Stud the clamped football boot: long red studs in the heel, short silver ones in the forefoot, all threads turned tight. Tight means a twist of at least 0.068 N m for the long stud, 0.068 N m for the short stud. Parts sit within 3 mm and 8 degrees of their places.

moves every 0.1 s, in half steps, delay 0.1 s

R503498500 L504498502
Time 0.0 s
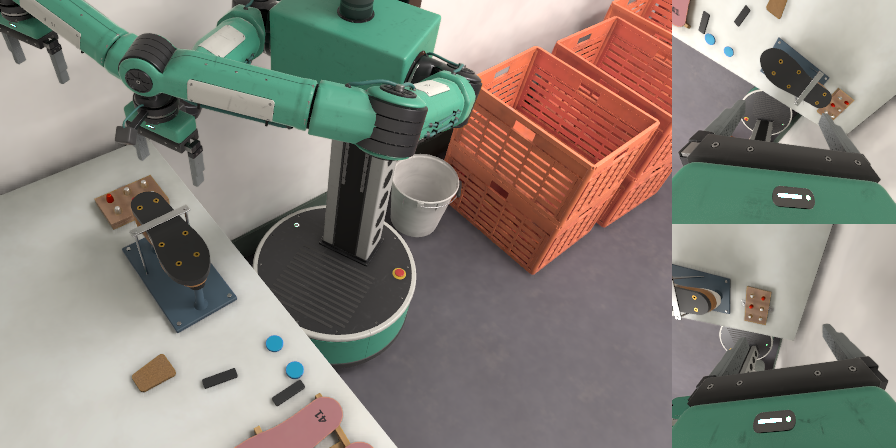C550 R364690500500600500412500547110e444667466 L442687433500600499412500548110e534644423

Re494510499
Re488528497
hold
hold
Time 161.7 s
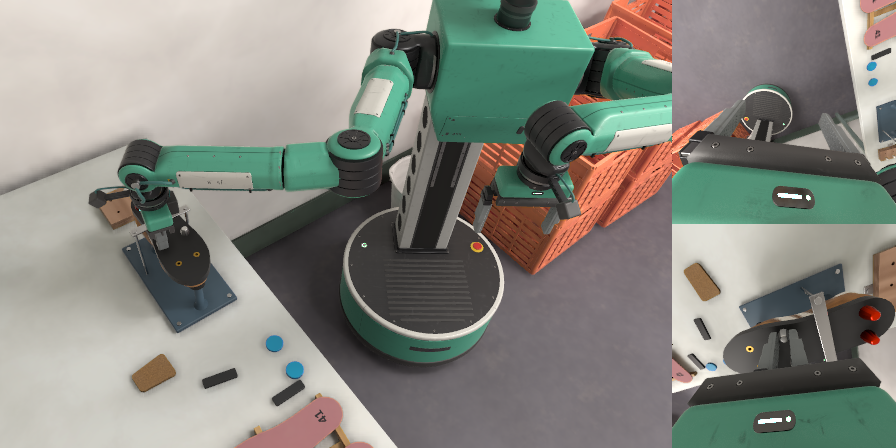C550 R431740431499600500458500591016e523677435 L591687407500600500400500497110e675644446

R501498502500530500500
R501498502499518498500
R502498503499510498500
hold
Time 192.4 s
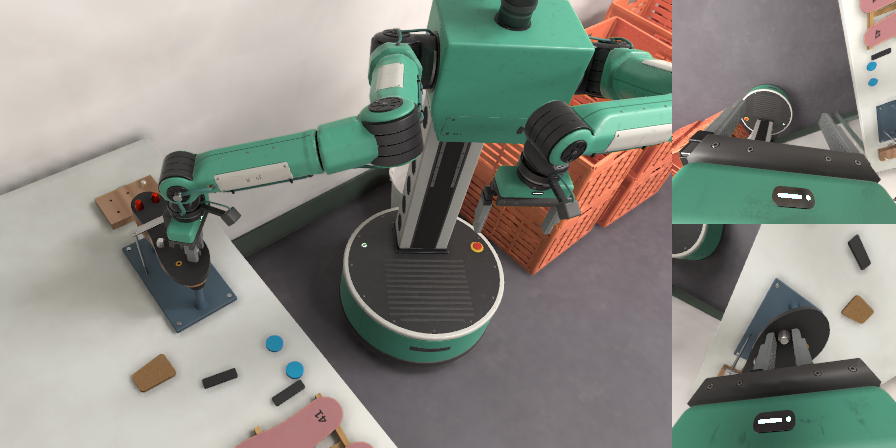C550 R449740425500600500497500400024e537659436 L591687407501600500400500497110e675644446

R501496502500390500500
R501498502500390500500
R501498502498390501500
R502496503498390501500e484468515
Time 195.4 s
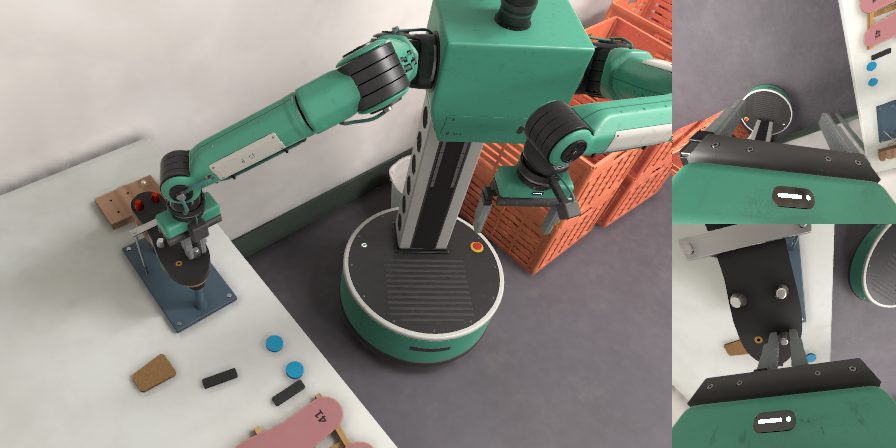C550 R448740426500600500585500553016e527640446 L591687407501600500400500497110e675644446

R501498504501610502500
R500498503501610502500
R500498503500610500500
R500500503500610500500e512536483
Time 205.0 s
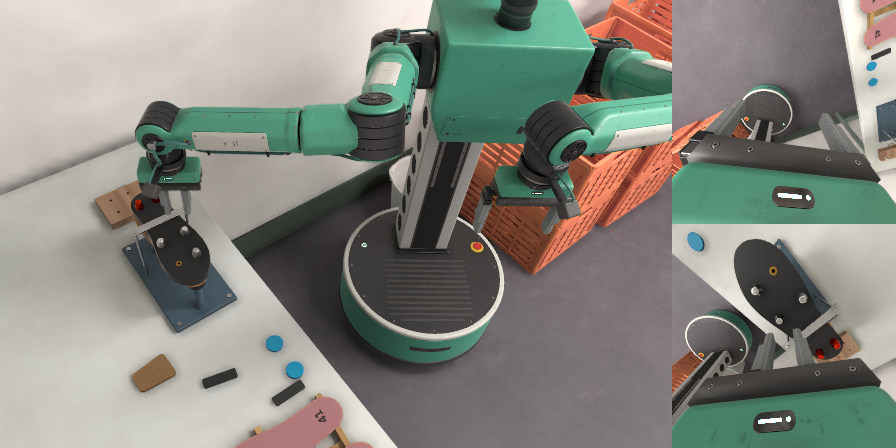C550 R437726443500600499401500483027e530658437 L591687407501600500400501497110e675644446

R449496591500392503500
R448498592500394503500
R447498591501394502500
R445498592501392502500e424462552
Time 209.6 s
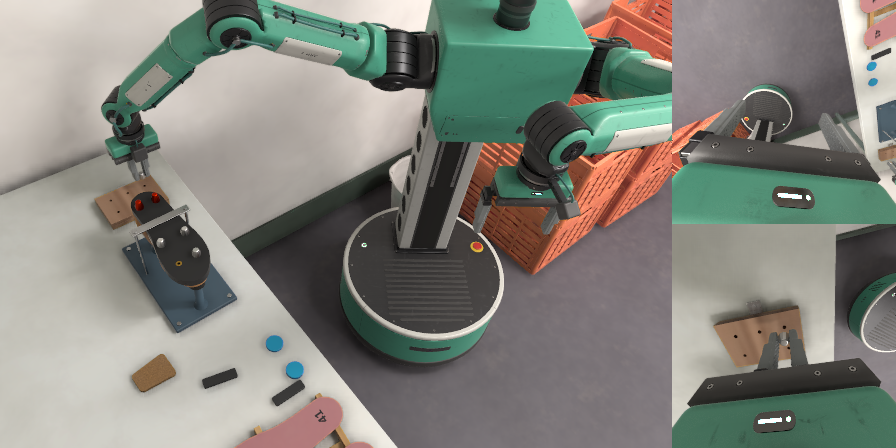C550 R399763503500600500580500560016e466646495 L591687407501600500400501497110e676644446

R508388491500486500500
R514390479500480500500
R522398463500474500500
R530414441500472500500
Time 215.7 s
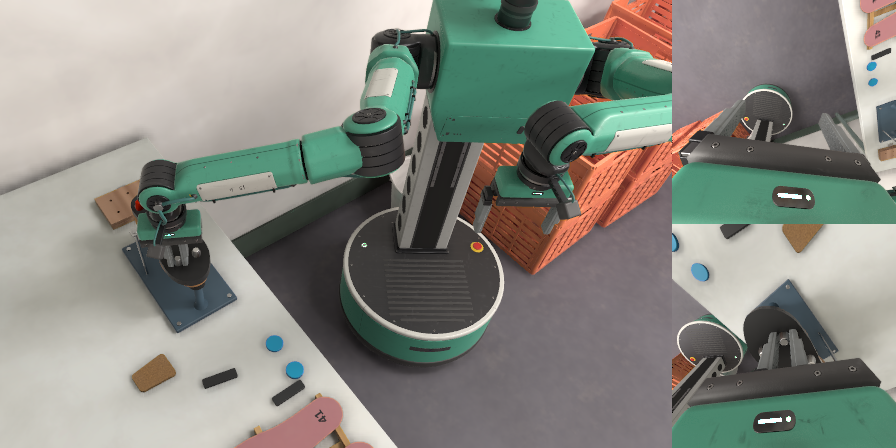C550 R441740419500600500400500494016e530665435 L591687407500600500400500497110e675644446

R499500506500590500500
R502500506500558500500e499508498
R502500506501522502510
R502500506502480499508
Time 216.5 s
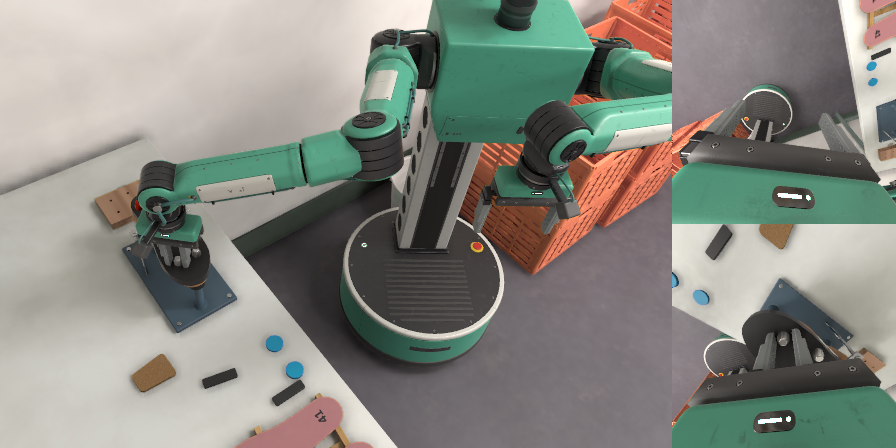C550 R441740419500600500400500501024e530667435 L591687407501600500400501497110e675644446

R502496503498390501500e493476508
R501496502501390502500
R501496502501388502500
R501498502500390500500
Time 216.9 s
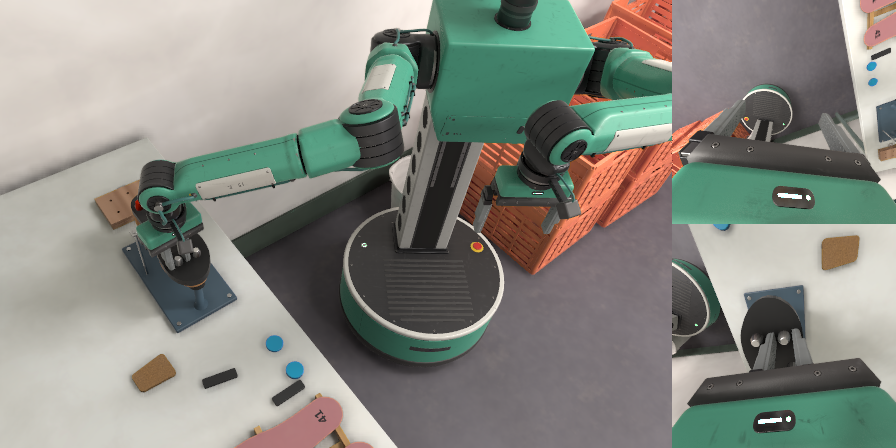C550 R441740419500600500432500427024e529662437 L591687407500600500400500497110e675644446

R502498503500390500500
R502496503500390500500e487472513
R501496502500390500500
R501496502498390501500
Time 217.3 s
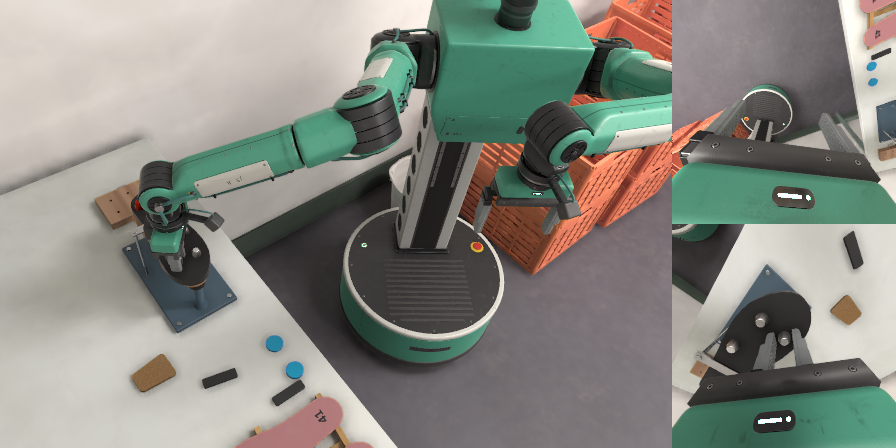C550 R441740419500600500509500400024e527656439 L591687407500600500400500497110e675644446

R502496503498390501500
R502496503500390500500
R501496502500390500500
R501496502500390500500e475470523
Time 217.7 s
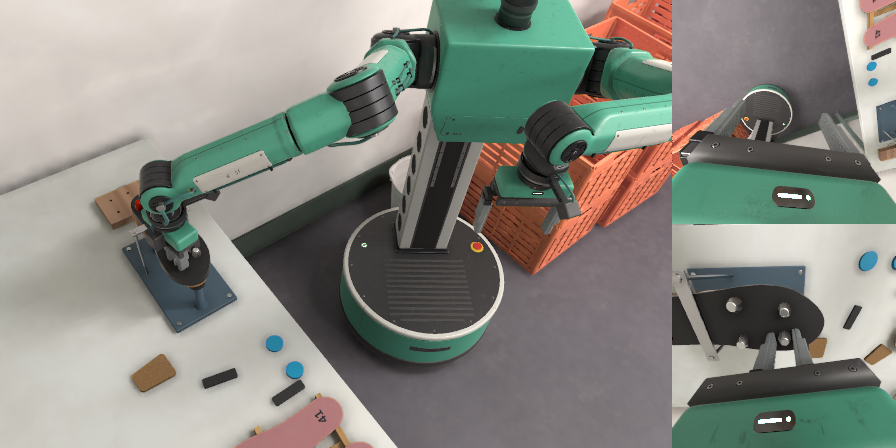C550 R441740419500600500580500440024e524650442 L591687407500600500400500497110e675644446

R501496502500390500500
R502496503500390500500
R502496503500390500500
R503498500500390500500
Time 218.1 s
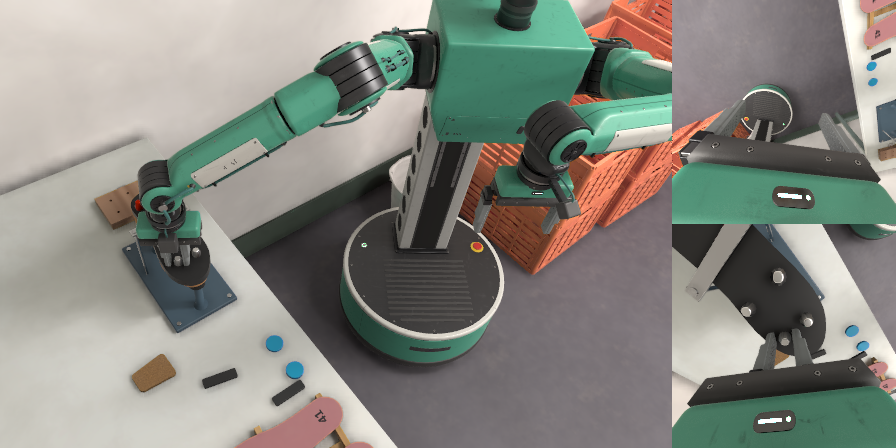C550 R440740419500600500598500520024e519642448 L591687407500600500400500497110e675644446

R503498500499390498500
R501496502499392498500
R502496503500392500500
R502496503500394500500
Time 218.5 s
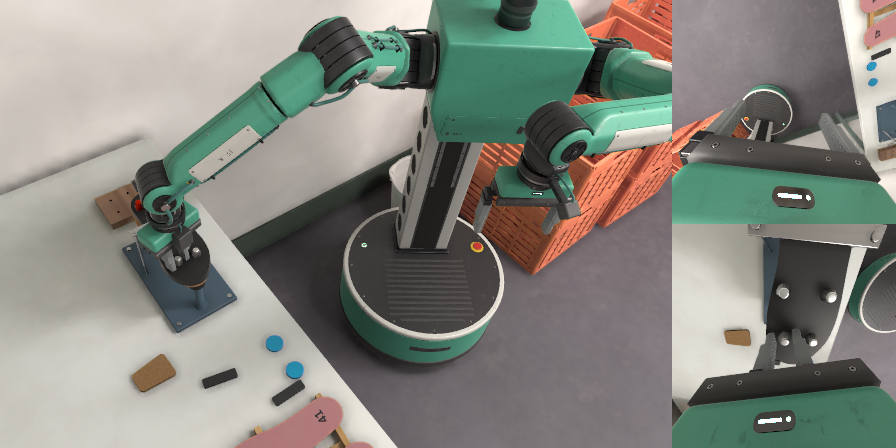C550 R440740419500600500551500586024e512636454 L591687407500600500400500497110e675644446

R504496502500408500500
R501496502500444500500
hold
hold
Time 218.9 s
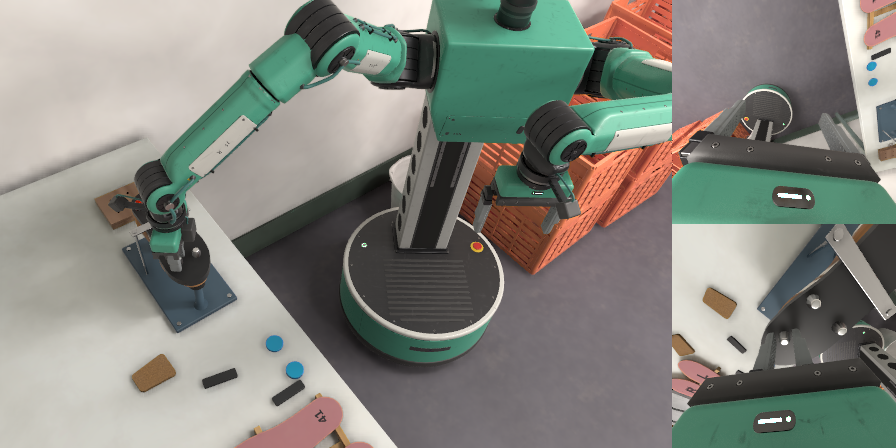C550 R440739419500600500499500600024e507632460 L591687407500600500400500497110e675644446

hold
R502498503498526501486
R502498503498554501500
R502498503500582500500
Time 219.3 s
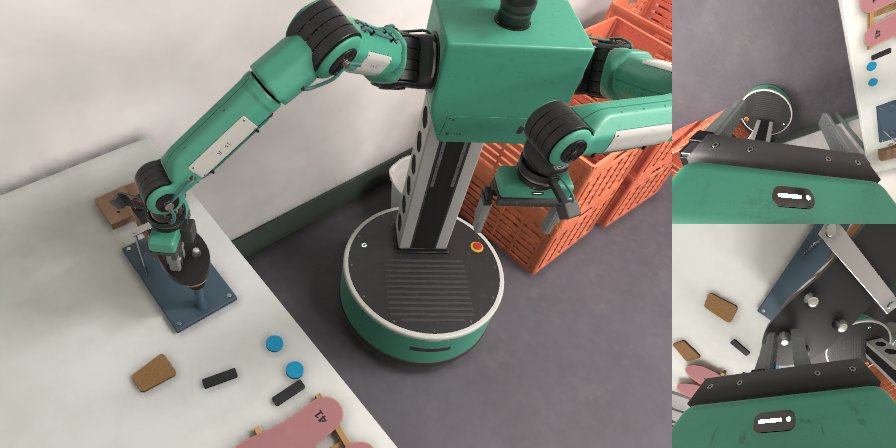C550 R440739419499600500513500599017e507632460 L591687407501600500400500497110e675644446

R503498500500600500500
R501498502500608500500
R501498502500608500500
R501498502500610500490
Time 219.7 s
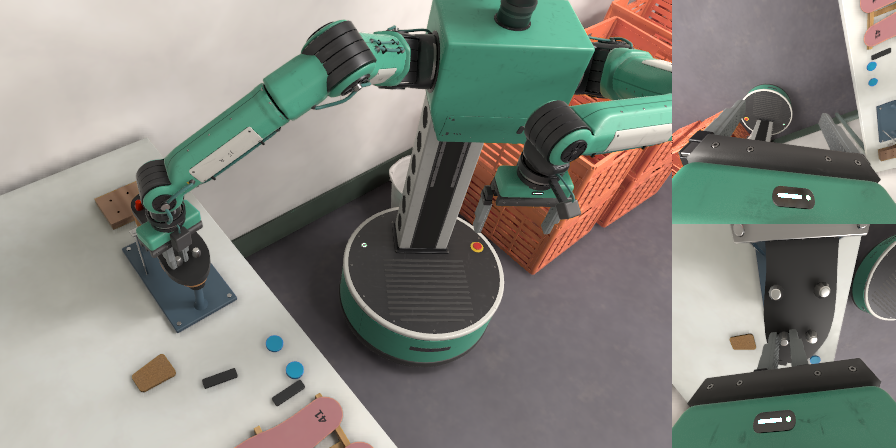C550 R440740419500600500577500563016e513637453 L591687407500600500400500497110e675644446

R501498502501610502500
R501498502501610502500
R500498500500610500500
R500498500500610500500
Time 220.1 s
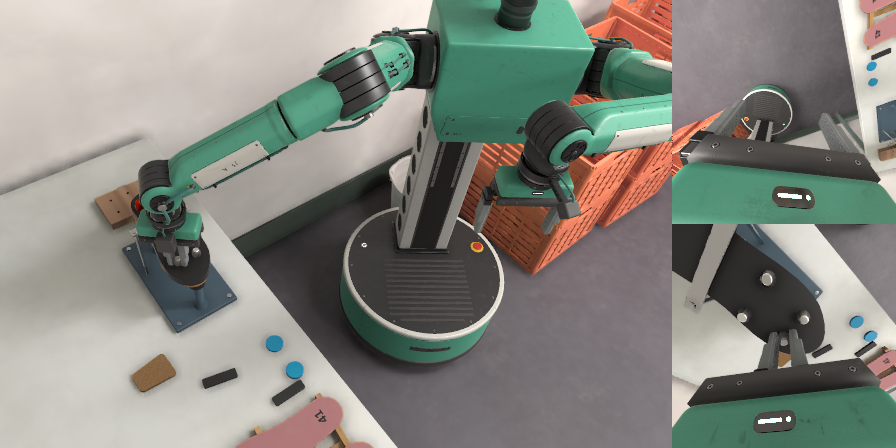C550 R441740419500600500599500485016e520644446 L591687407500600500400500497110e675644446

R500498500501610502500e518534478
R500498500501610502500
R498498501498610501500
R498498501500610503500
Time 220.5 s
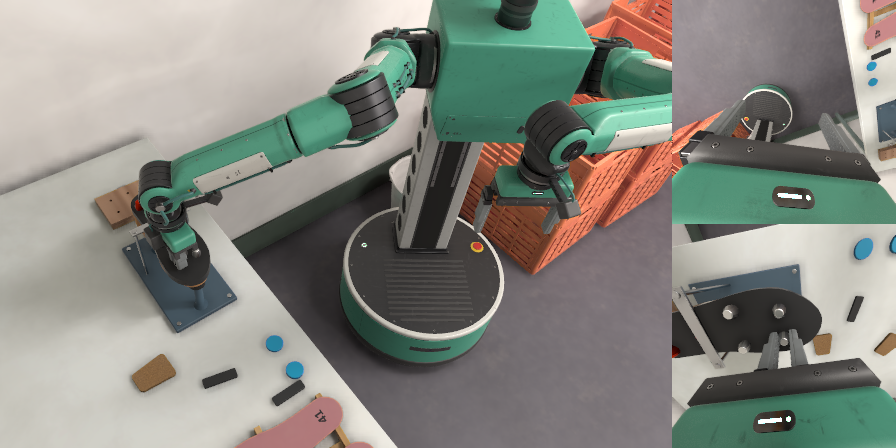C550 R441740419501600500555500417016e524651442 L591687407501600500400500497110e675644446

R500498503501610502500
R500498503498608501500
R500498503498610501500
R500498503501610502500e507530489
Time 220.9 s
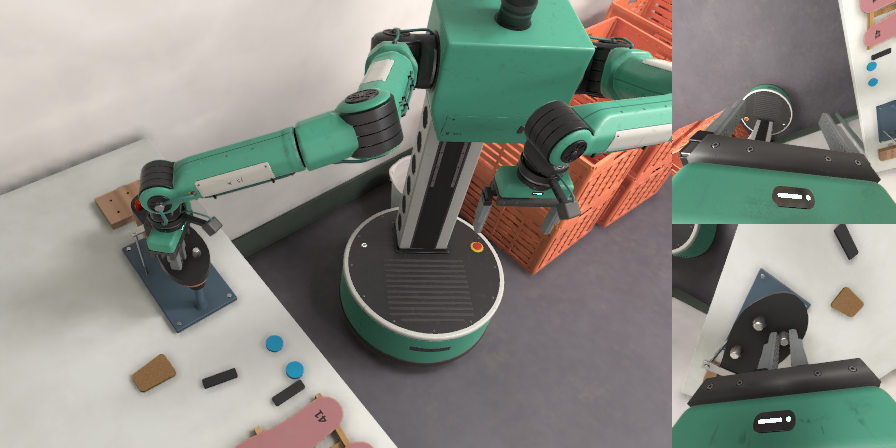C550 R441740419500600500476500403016e528658438 L591687407501600500400501497110e675644446

R500498503501610502500
R500498503500612500500
R501498504500612500500
R501498504500610500500
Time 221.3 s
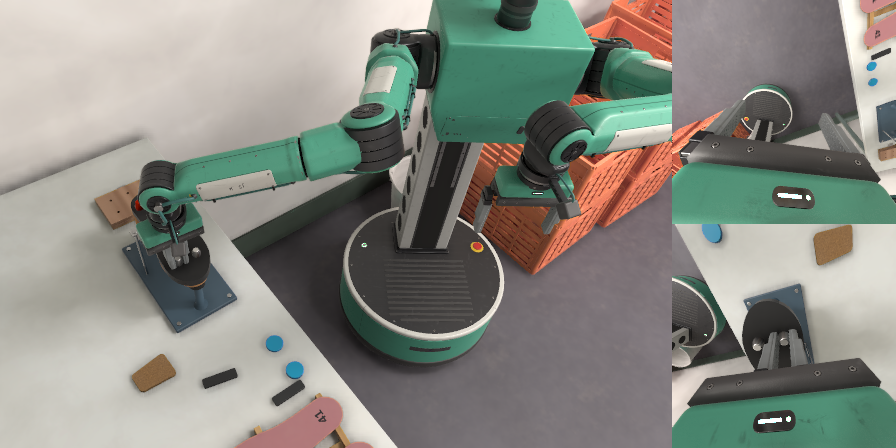C550 R441740419500600500411500454016e530663436 L591687407500600500400500497110e675644446

R501498504500608500500
R501498504500604500500e499518496
R501498504500592500500
R501498504500560500500
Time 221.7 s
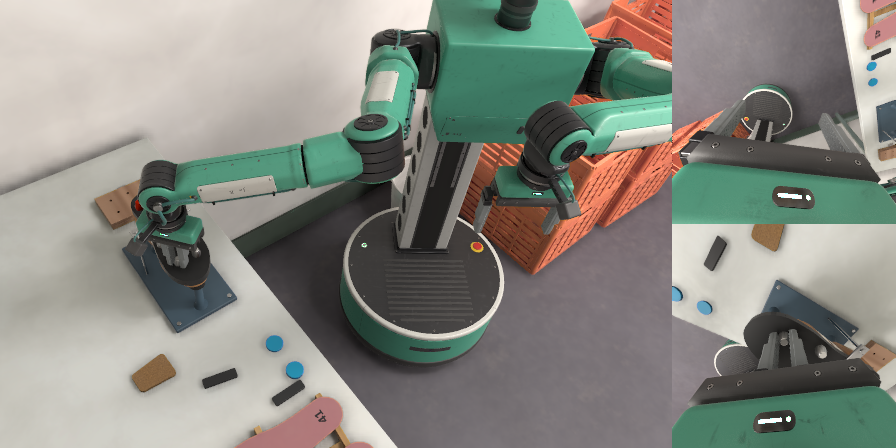C550 R441740419500600500405500531016e531668435 L591687407500600500400500497110e675644446

R501498504500522500510
R501498504500480500508
R502498503500444500500
R504496502500416500500
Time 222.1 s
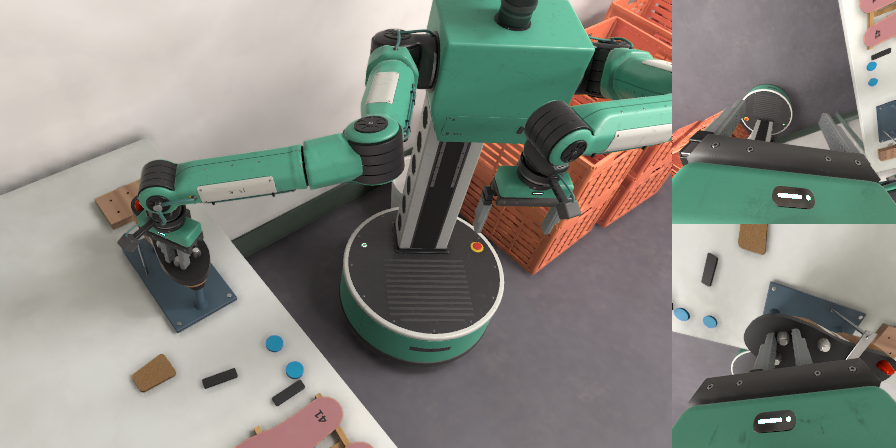C550 R441740419500600500407500536024e531669434 L591687407500600500400500497110e675644446

R504496502500398500500
R501496502501390502500e492482506
R501498502501388502500
R502498503500390500500
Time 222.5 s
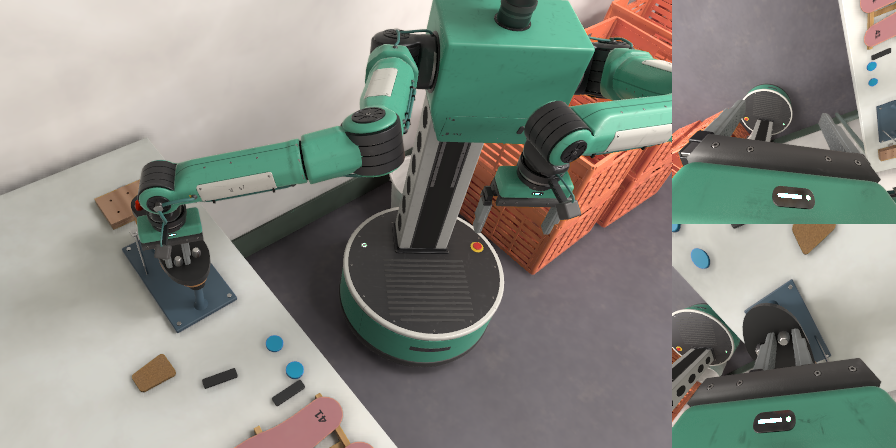C550 R441740419500600500408500461024e530665435 L591687407500600500400500497110e675644446

R500496503500390500500
R501496502500390500500
R502496503500390500500e487474510
R502496503498388501500
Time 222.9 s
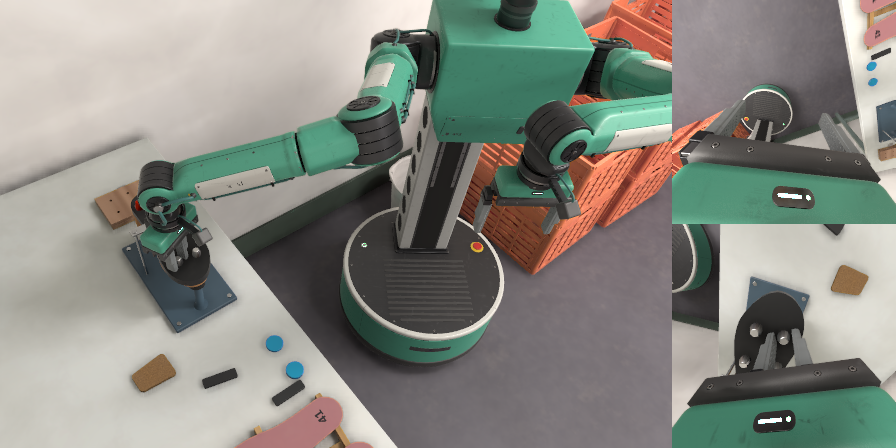C550 R441740419500600500467500405024e528660437 L591687407500600500400500497110e675644446

R502496503498390501500
R502498503500390500500
R501498502500390500500
R501496502500390500500e481472518
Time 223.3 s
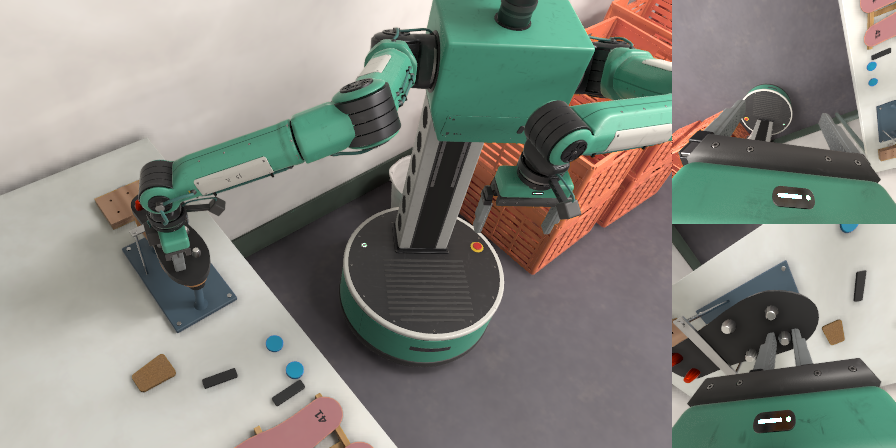C550 R441740419500600500549500413024e526654440 L591687407500600500400500497110e675644446

R503496500500390500500
R501496502500390500500
R502496503500390500500
R502496503500390500500
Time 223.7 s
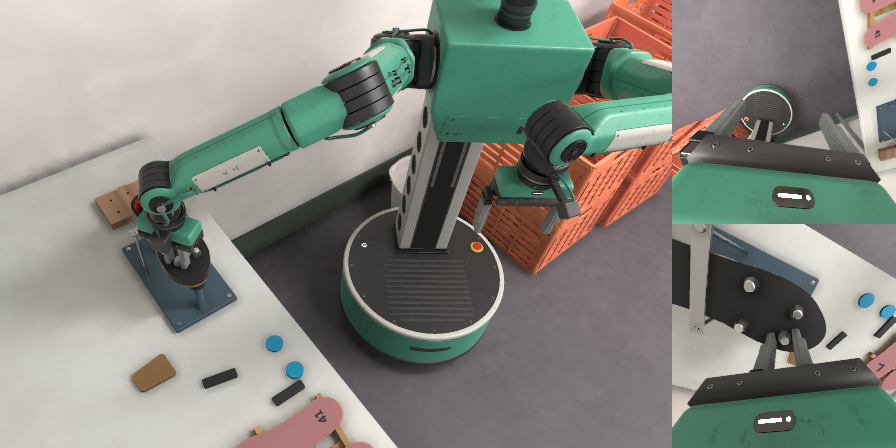C550 R441740419500600501598500478024e522647444 L591687407500600500400500497110e675644446

R502496503497390500500
R501496502499390498500e467472529
R501496502500390500500
R501496502500390500500
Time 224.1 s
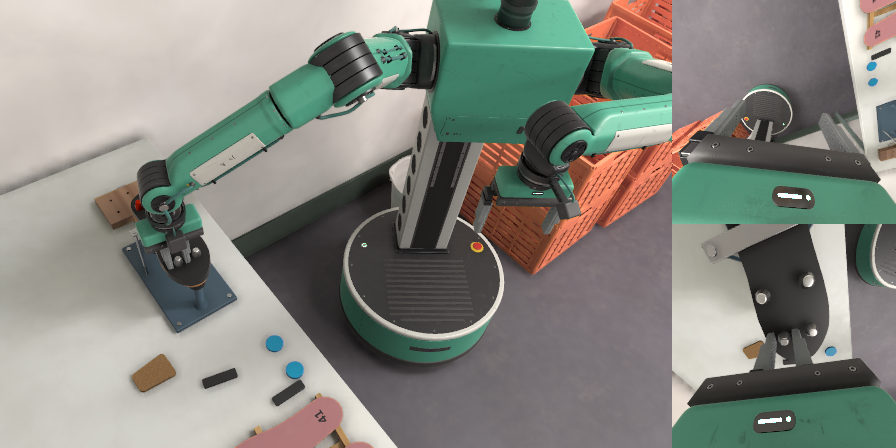C550 R440740419500600500582500558024e516640450 L591687407500600500400500497110e675644446

R502498503500392500500
R504496502500396500500
R502496503500408500500
R501496502497444500500
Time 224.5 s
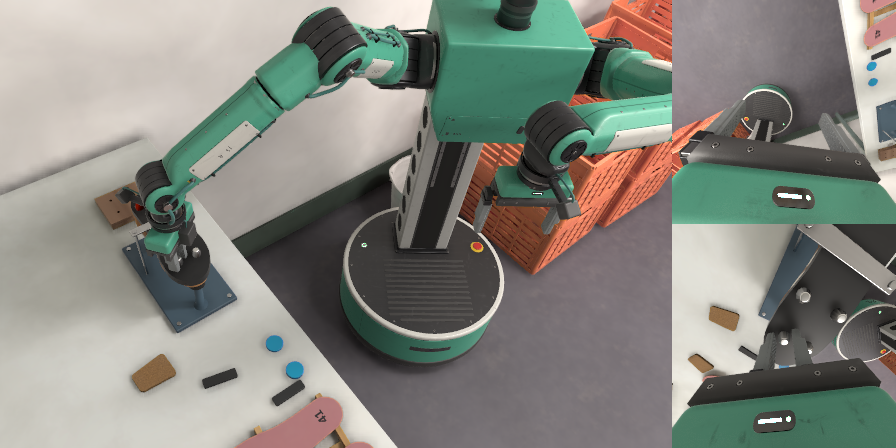C550 R440739419500600500515500599024e510634457 L591687407500600500400500497110e675644446

hold
R504498502500498500500
R502498503
R502498503500504500486
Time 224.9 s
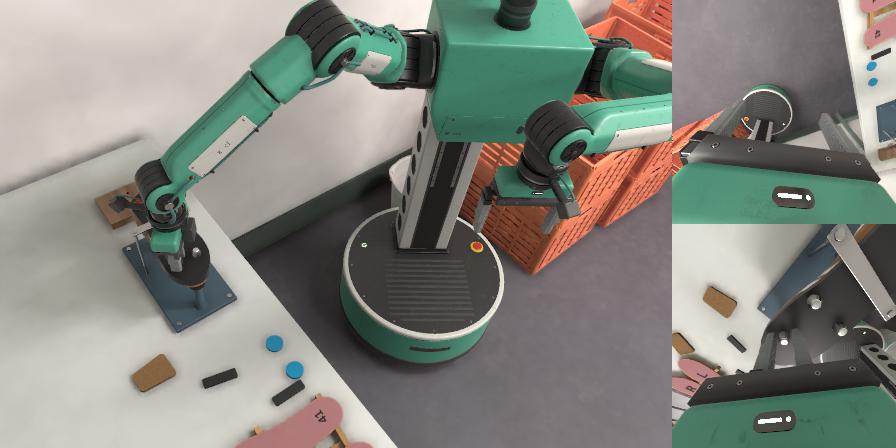C550 R440740419500600500499500600024e507632460 L591687407500600500400500497110e675644446

R501496502500526500500
R501498502500552500500
R501498502500580500500
R501498502501600502500
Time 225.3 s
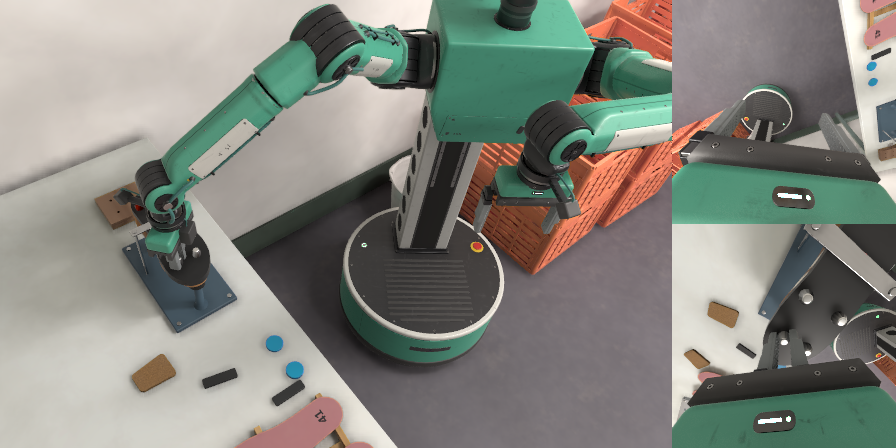C550 R440740419500600500527500596016e509634458 L591687407500600500400500497110e675644446

R501498502501608502500
R501498502500610500500
R501498502500610500500
R501498502501612502500
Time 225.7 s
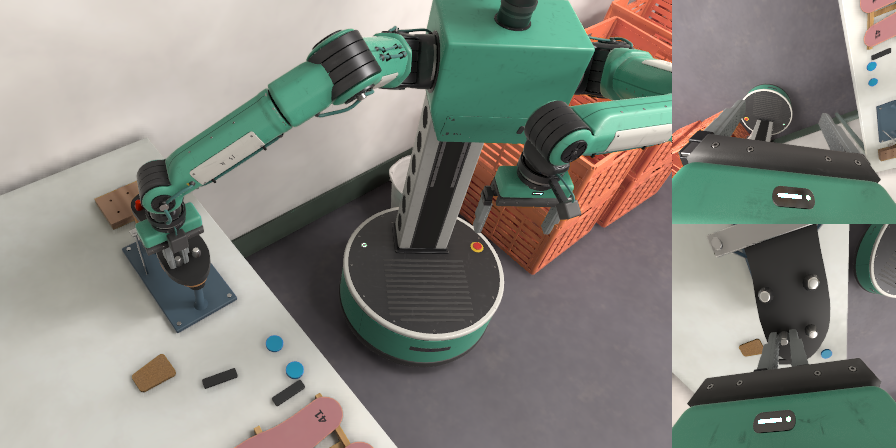C550 R441740419500600500589500546016e516639451 L591687407500600500400500497110e675644446

R501498502501610502500
R501498502501610502500
R500498503500610500500
R500498503500610500500
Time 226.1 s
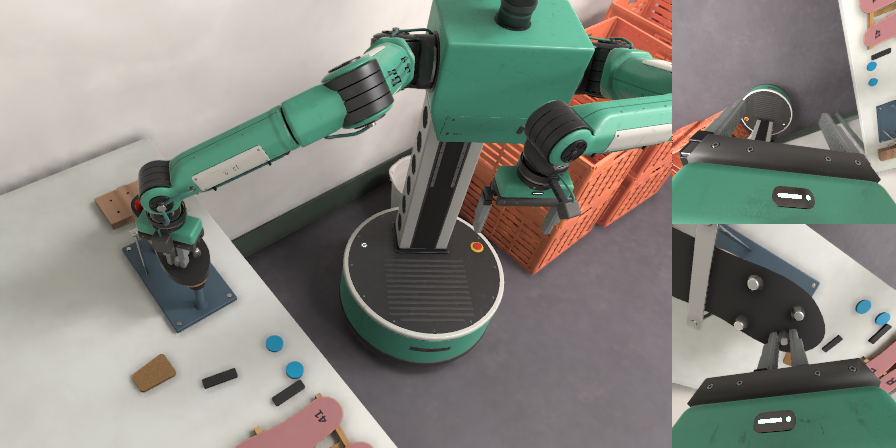C550 R441740419500600500594500465016e522647444 L591687407501600500400500497110e675644446

R500498503501610502500e515534480
R501498502501610502500
R500498503501610502500
R500498503501610502500
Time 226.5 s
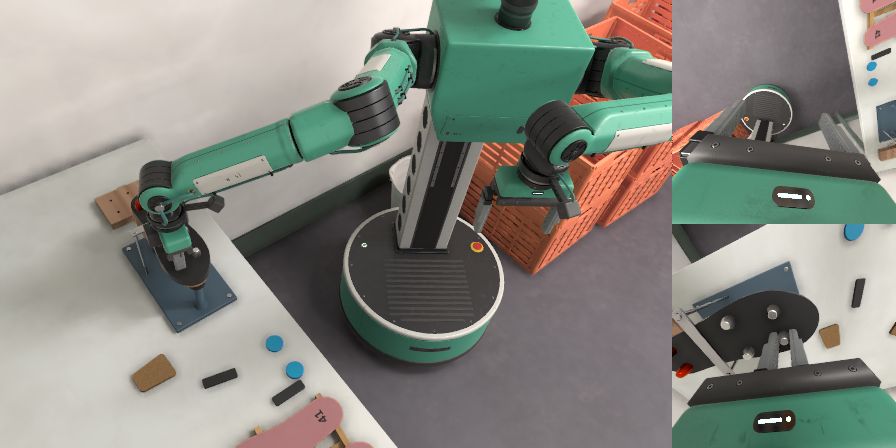C550 R441740419500600500537500407016e525653440 L591687407501600499400500497110e675644446

R501498504501610502500
R501498504501610502500
R501498504500610500500e505528491
R501498504500610500500
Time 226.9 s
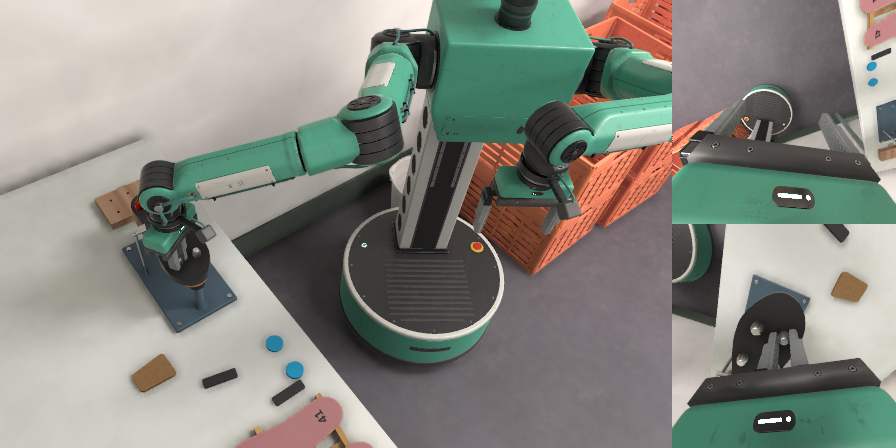C550 R441740419500600500456500410016e529660437 L591687407501600500400500497110e675644446

R501498504501610502500
R501498504501610502500
R501498504500610500500
R501498504500610500500e499518496
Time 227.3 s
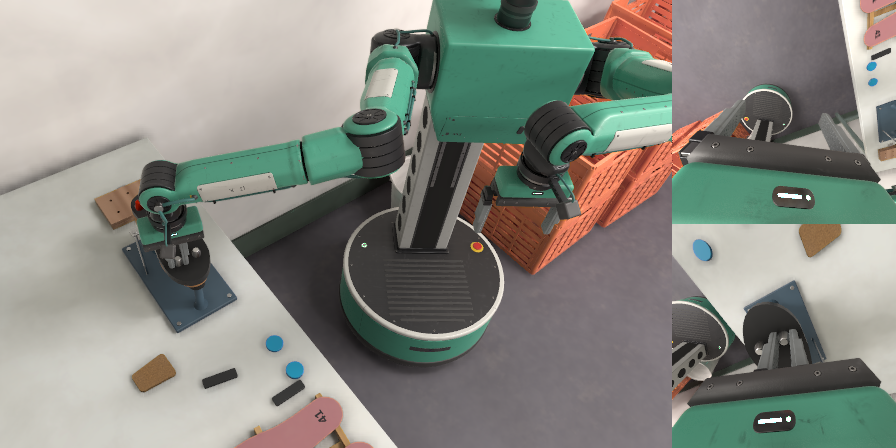C550 R441740419500600500404500473016e530665435 L591687407500600500400500497110e675644446

R501498504500602500500
R501498504500592500500
R501498504500560500500
R502498503500522500510
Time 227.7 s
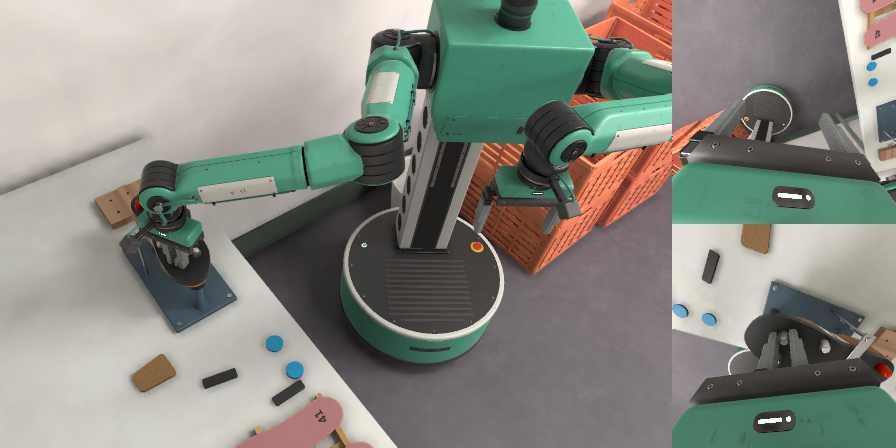C550 R441740419500600500410500543016e531669434 L591687407500600500400500497110e675644446

R502498503500480500508
R502498503500444500500
R502496503500416500500
R501498502500398500500
